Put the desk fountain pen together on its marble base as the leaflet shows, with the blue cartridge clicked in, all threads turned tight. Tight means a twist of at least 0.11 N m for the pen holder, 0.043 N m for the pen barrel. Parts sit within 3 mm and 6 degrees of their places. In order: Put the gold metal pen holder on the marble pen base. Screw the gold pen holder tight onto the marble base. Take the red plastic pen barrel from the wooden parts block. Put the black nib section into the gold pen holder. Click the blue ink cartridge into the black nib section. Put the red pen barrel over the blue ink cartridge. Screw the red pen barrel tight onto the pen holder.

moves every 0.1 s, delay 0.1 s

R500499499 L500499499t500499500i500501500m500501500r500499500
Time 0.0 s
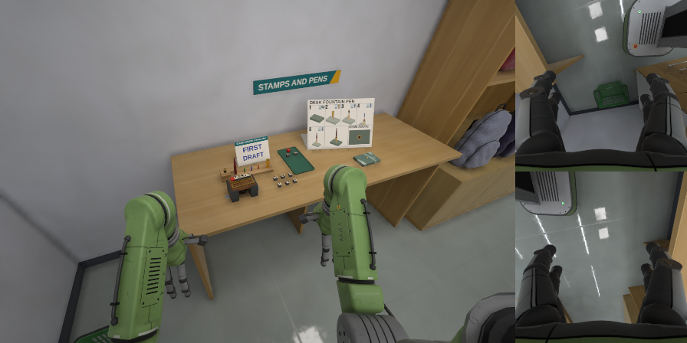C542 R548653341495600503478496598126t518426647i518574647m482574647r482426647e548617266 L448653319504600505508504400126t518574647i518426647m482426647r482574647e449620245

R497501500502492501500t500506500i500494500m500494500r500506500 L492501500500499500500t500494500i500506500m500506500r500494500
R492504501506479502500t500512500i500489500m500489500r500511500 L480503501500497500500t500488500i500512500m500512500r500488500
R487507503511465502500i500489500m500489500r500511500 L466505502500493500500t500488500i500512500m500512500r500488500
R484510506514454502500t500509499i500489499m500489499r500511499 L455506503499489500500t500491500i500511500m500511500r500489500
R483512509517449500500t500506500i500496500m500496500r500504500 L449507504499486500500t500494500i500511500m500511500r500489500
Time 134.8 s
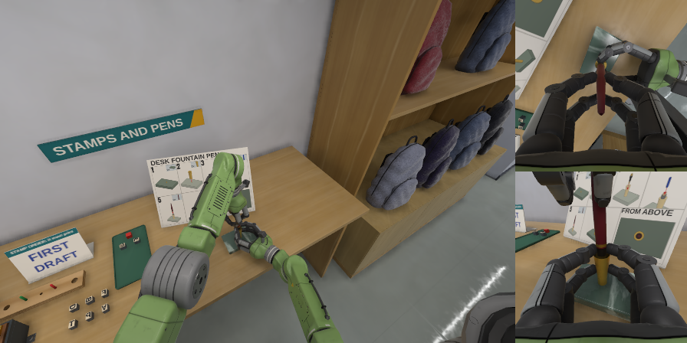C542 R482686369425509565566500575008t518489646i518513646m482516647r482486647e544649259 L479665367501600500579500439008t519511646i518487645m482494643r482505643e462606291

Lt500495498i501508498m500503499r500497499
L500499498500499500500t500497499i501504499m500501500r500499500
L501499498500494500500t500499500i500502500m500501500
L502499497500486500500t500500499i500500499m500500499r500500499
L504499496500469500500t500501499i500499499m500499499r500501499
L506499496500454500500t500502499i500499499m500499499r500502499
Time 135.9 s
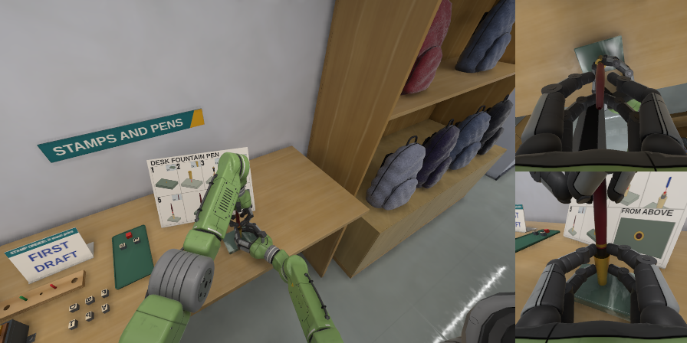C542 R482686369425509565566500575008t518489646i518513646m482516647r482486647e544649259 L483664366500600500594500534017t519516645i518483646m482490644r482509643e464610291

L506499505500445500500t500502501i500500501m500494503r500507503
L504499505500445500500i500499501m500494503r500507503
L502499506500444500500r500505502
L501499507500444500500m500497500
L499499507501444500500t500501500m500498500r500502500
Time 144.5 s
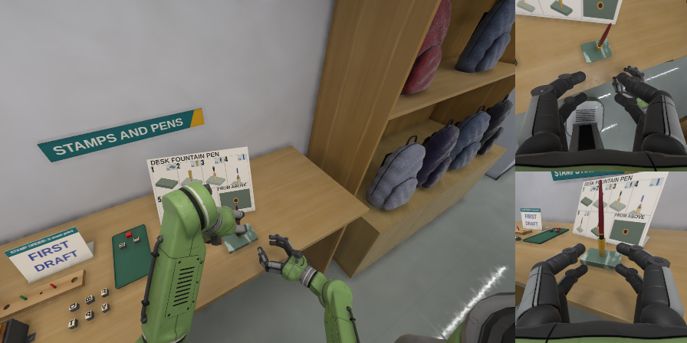C542 R508677347425509566566500575044t519470647i518530647m482531647r482470647e545646233 L478630331511587547596479517045t519531646i518470646m482470646r482530646e454626246

L495519478512500497500
L495510482507500498500
L497504490503500499500
hold
hold
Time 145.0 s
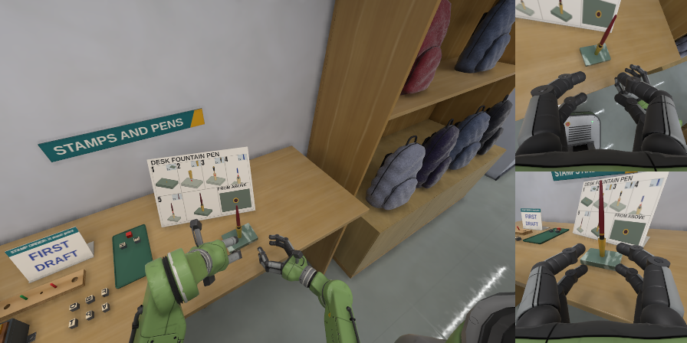C542 R508677347425509566566500575044t519470647i518530647m482531647r482470647e545646234 L476639323515576563595471512045t519531646i518470646m482470646r482530646e448639227

hold
L500499499
hold
hold
hold
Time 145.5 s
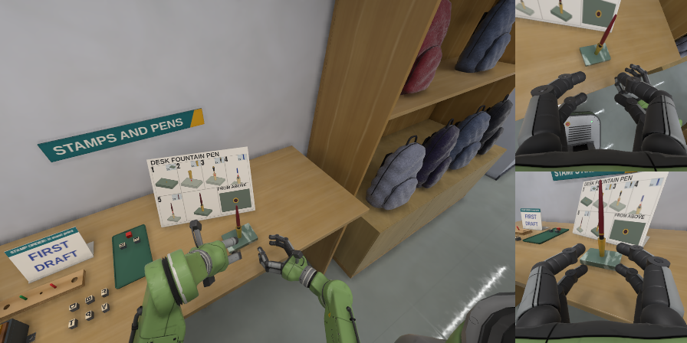C542 R508677347425509566566500575044t519470647i518530647m482531647r482470647e545646234 L476639322515577562595472512045t519531646i518470646m482470646r482530646e448639226

hold
hold
hold
hold
hold
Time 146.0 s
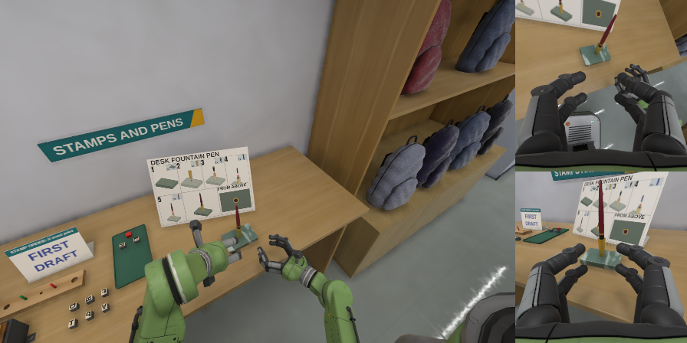C542 R508677347425509566566500575044t519470647i518530647m482531647r482470647e545646234 L476639322515577562595472512045t519531646i518470646m482470646r482530646e448639226

hold
hold
hold
hold
hold
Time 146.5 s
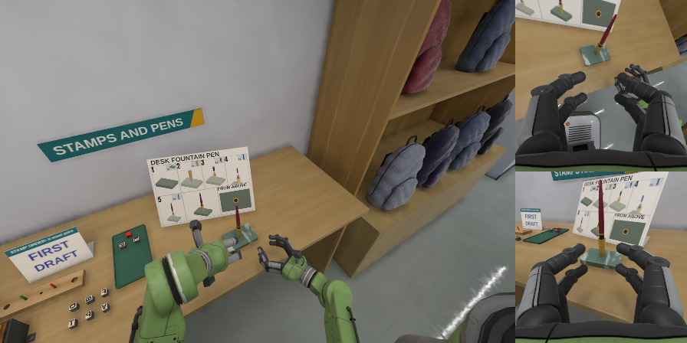C542 R508677347425509566566500575044t519470647i518530647m482531647r482470647e545646234 L476639322515577562595472512045t519531646i518470646m482470646r482530646e448639226

done
